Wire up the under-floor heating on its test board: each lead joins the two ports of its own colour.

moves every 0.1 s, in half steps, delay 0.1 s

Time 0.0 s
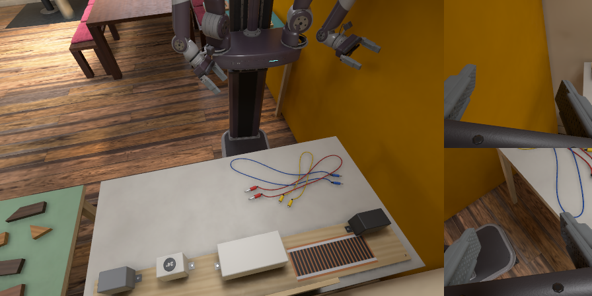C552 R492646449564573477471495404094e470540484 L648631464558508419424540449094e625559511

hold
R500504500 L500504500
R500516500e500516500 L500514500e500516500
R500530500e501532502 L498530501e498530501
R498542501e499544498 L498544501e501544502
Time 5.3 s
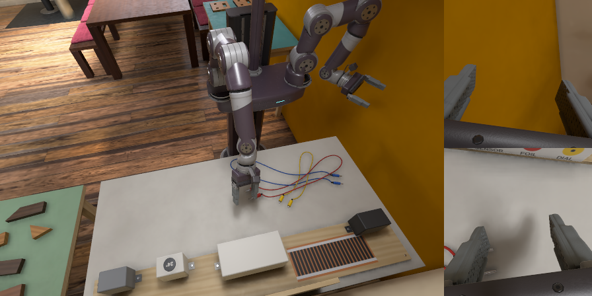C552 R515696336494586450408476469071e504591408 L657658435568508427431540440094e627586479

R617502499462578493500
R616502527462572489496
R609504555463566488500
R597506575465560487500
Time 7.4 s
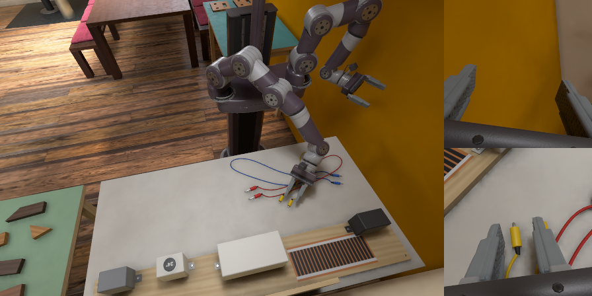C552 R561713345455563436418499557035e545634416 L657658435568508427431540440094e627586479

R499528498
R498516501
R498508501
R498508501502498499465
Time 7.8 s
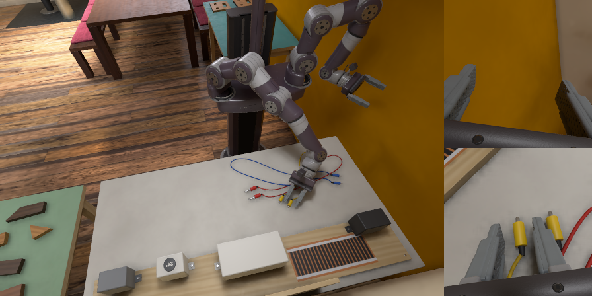C552 R561719343456562435417500556034e545640415 L657658436568508427431540440094e627586479

hold
hold
hold
hold
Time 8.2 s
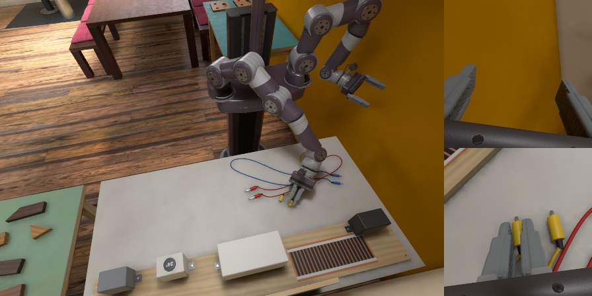C552 R562719343457562435417501556012e545640415 L657658436568508427431540440094e627586479

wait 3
R496494501503494500500
R494480499503488500500
R495450494500478500500
R493432490500472500500
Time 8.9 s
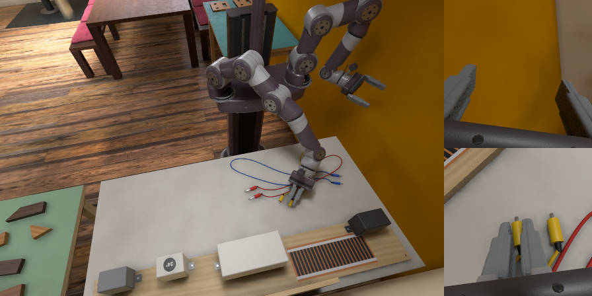C552 R561717343460563433414500552012e544637416 L657658435568508427431540440094e627586479

R489428488500466500500
R485434484500464500500
R481444482500462500500
R479456478500462500500
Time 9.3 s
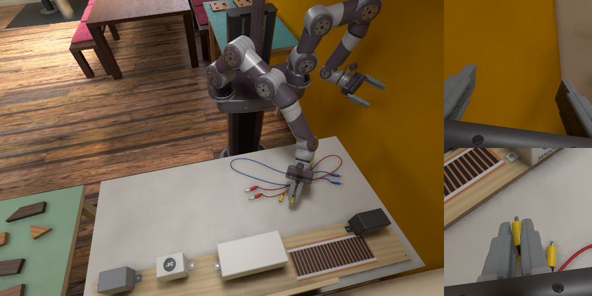C552 R560703340477563426404500530012e536620418 L657658435568508427431540440094e627586479

R478470474500462500500
R477482470500464500500
R479496466499464498500
R481504464499466498500
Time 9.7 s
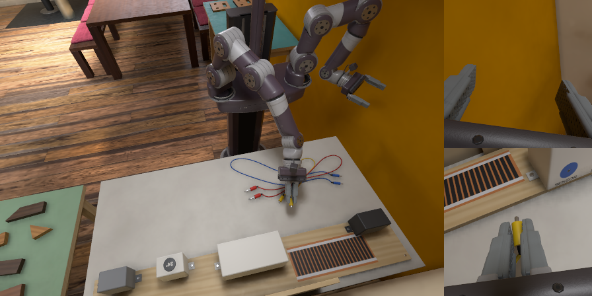C552 R555697335498563422400500502012e525613419 L657658435568508427431540440094e627586479

R482506473500474500500
R488504484500484500500
R494500492
R496498498500498500500
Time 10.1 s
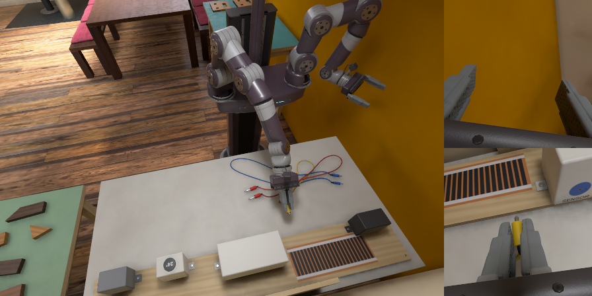C552 R552698329513563423402500483012e517616417 L657658435568508427431540440094e627586479

hold
R498498501
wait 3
R497496502
hold
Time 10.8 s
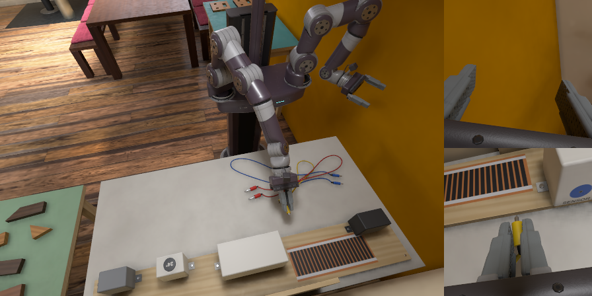C552 R552698328514563423402500482012e517616417 L657658435568508427431540440094e627586479

hold
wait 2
B500495500
B500487500
B500478500
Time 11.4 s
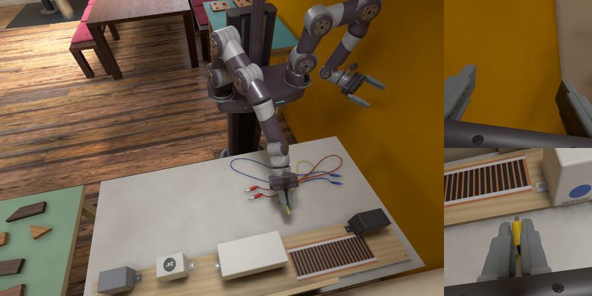C552 R552698329514563423402499482012e516616417 L657658435568508427431540440094e627586478

B500469500
B500459500
B500452500
B500445500
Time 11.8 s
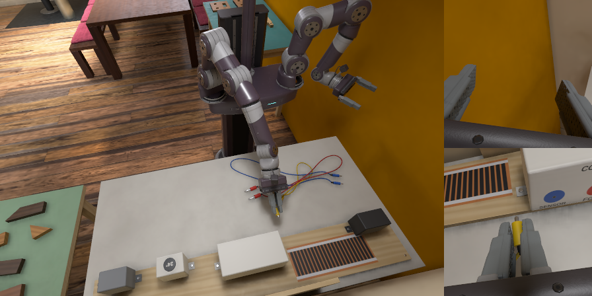C552 R539698326514563423402500482012e504616415 L644658433568508427431540440094e614586476

B500440500
B500436500
B500433500
B499429500
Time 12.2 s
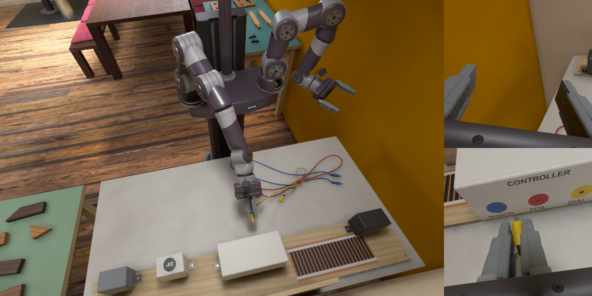C552 R515698321514563423402500482012e479616410 L620658427568508427431540440094e590586471

B499429500
B500429500
R498498501 B500431500
B500434500
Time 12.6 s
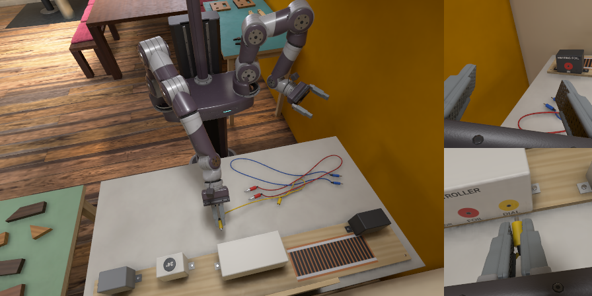C552 R485698315514563423402500482012e450616403 L590658422568508427431540440094e561586465

B500439500
B500443500
B500450500
B500457500
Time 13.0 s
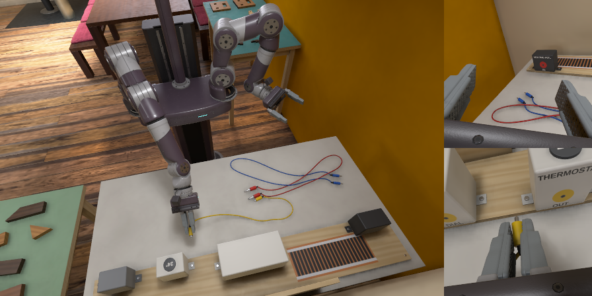C552 R456698308514563423402500482012e419616397 L561658415568508427431540440094e530586458

B500465500
B500474500
B500484500
B500493500
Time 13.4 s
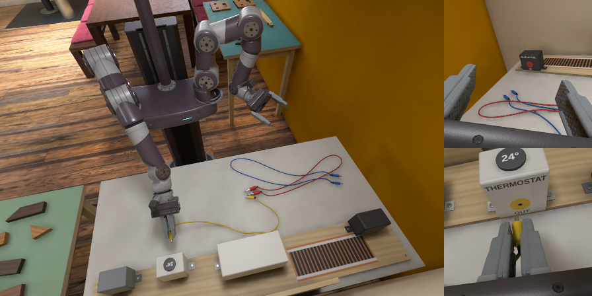C552 R443698305514563423402500482012e407616394 L547658412568508427431541440094e518586456

hold
hold
hold
hold
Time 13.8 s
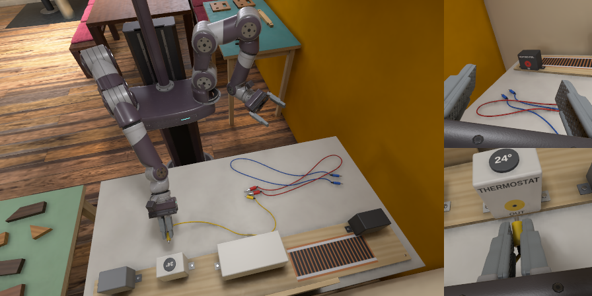C552 R443698305514563423402500482012e407616394 L548658412568508427431540440094e518586456

hold
R500508493
R504520485
R506536475
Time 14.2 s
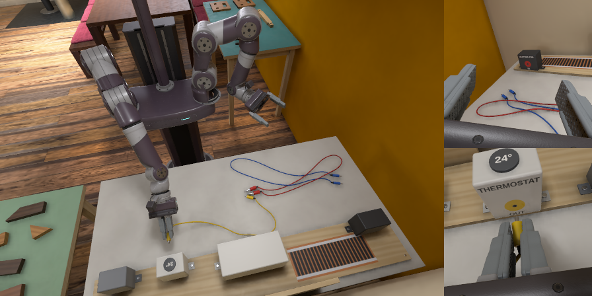C552 R442698305514563423402500482012e407617394 L547658412568508427431540440094e518586456

R507544467499498498500
R506538468
R502524473
R503510478
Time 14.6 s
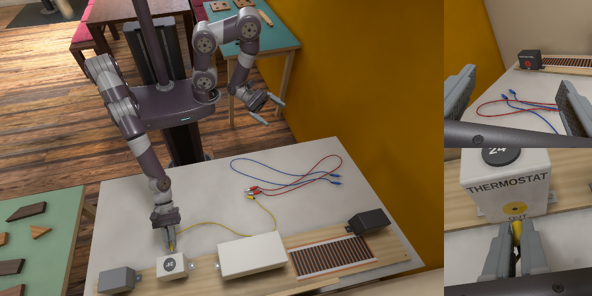C552 R444707298515563423402500481012e409625388 L547658412568508427431540440094e518586456

R502502483
R502498489
R501496492
R500496490
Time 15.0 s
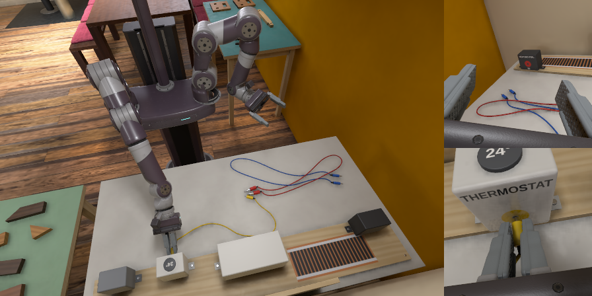C552 R445709295515563423402500481012e411628385 L547658413568508427431540440094e518586456

hold
hold
hold
R499496488497500500500
R500494480494500499500
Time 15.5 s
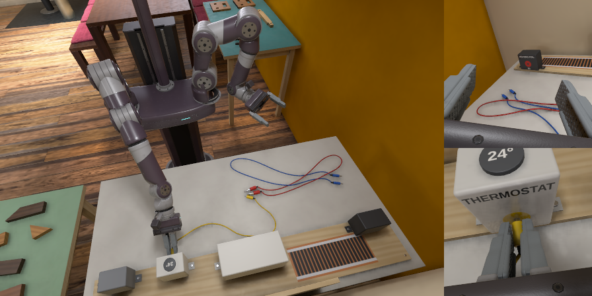C552 R445708294515563424402500481012e411628385 L547658413568508427431540440094e518586456

R501494474
R503494470
R502494473
R503492470493502498500
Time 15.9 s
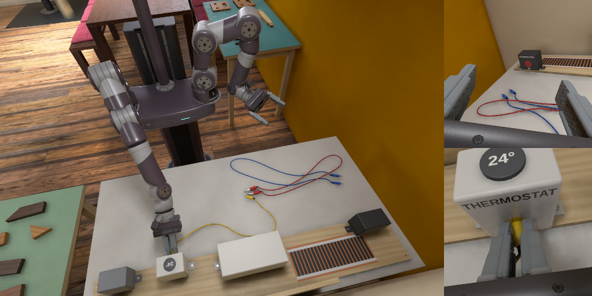C552 R446708293515563424402500480013e411629383 L547658413568508427431540440094e518586456

hold
R502494473
R499494486496502498500
R496496498497502500500
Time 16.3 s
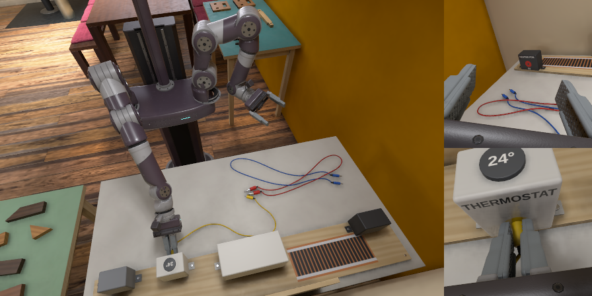C552 R446708293515563424402500480012e411629383 L547658413568508427431540440094e518586456

R497496502
hold
R496498501500500500500
hold
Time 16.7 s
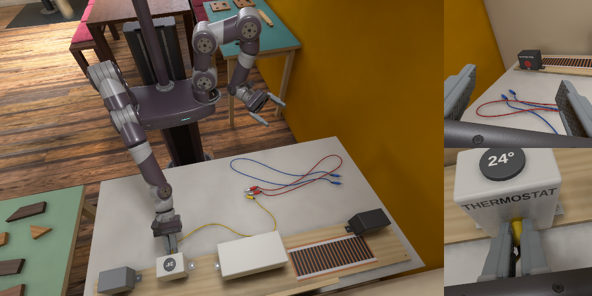C552 R446708293515562423402500481012e411628384 L547658412568508427431540440094e518586455

hold
R496498501500502500514
hold
hold
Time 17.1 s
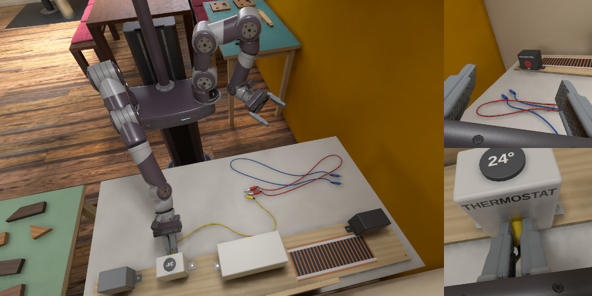C552 R446708293515563423402500481012e411628384 L547658412568508427431540440094e518586456

hold
hold
hold
R498496504
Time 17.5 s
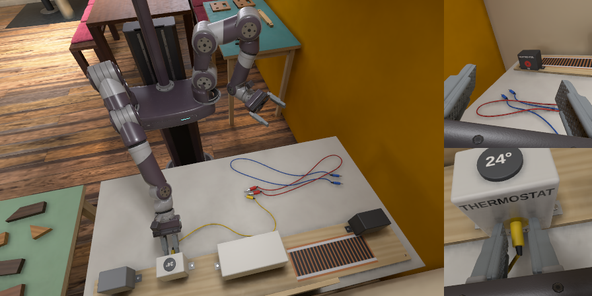C552 R445708293515563423402500481026e411628384 L547658412568508427431540440094e518586456

R498488507
R495478514500500500505
R494466525500504500500
R493458533499512498506
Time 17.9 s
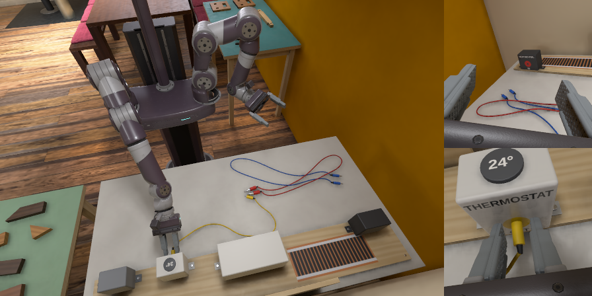C552 R445706295514563423402500482031e410624386 L547658412568508427431540440094e518586456

R493460540499528498500
R491468544498542501507
R489476548500556503500
R489484551500564503507
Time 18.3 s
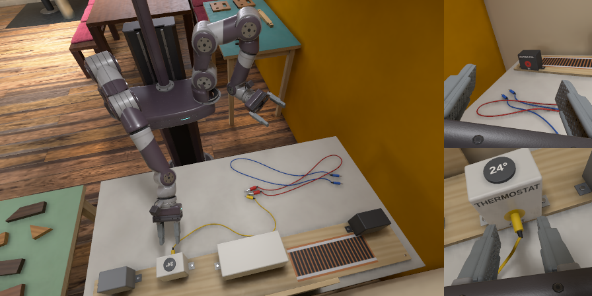C552 R444699302501562421400501499044e414617390 L547658412568508427431540440094e518586456

R491488554500568503500
R491490557500568503506
R492492559500568500500
R493494560500568500500
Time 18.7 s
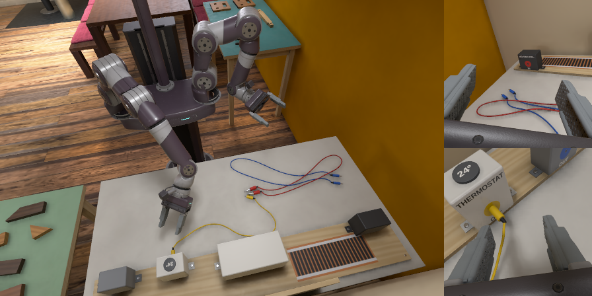C552 R443696313465561429410500544057e426616392 L547658412568508427431540440094e518586456

R494502562500568503500
R495512564500568503500
R497520560500564500500
R498522554500554500503
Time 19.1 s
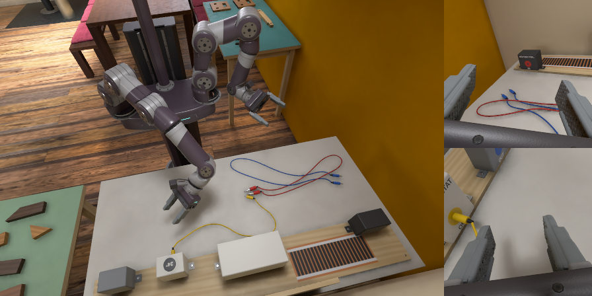C552 R442696325435561454442500581057e435625390 L547658412568508427431540440094e518586456

R497520540498540501500
R498512527498526501500
R498506514500514500500
hold
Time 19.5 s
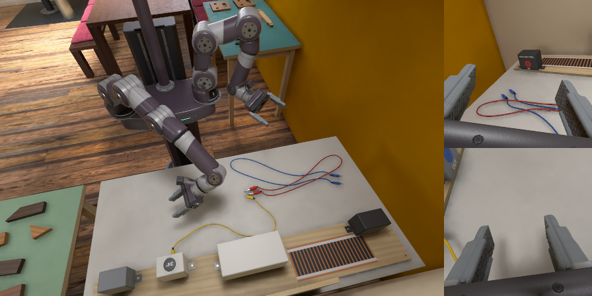C552 R442700334424560475469501595060e439635388 L547658412568508427431540440094e518586456

hold
hold
hold
B500505500
B500514500
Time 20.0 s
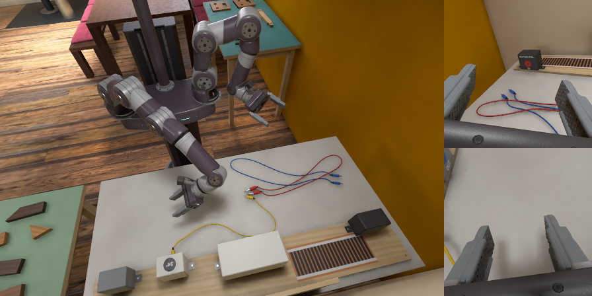C552 R442701334424560477471500596060e439636388 L547658412568508427431540440094e518586456

B500525500
B500535500
B500543500
B500551500
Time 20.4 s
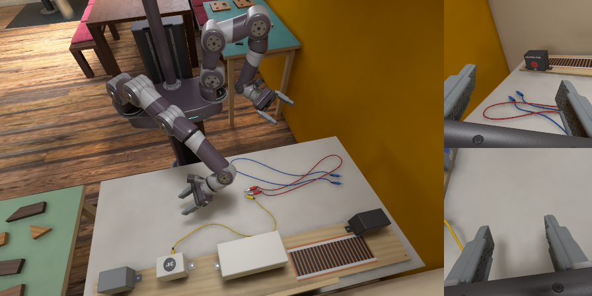C552 R453701337424561477471500596060e448636390 L558658415568508427431540440094e527586457

B500557500
B500562500
B500565500
B500567500
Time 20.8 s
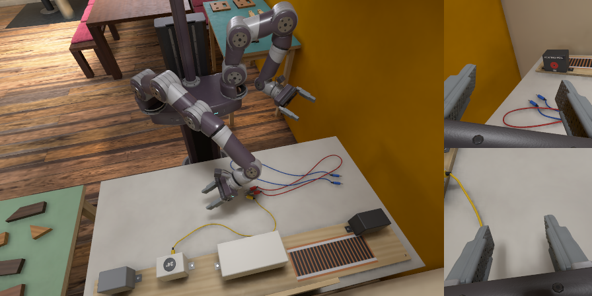C552 R478701342424561477471500596060e471636395 L583658420568508427431540440094e550586462

B500566500
B500564500
B500562500
B500556500
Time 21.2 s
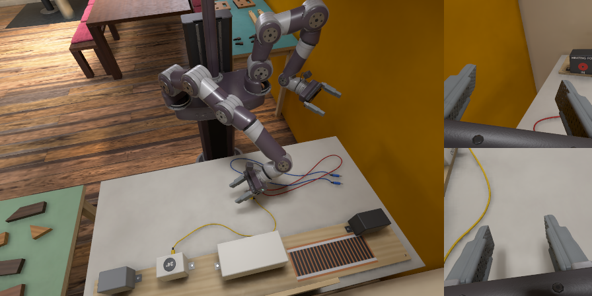C552 R508701348424560477471500596060e505636402 L613658426568508427431540440094e584586470

B500549500
B500542500
B500533500
R494498502 B500523500
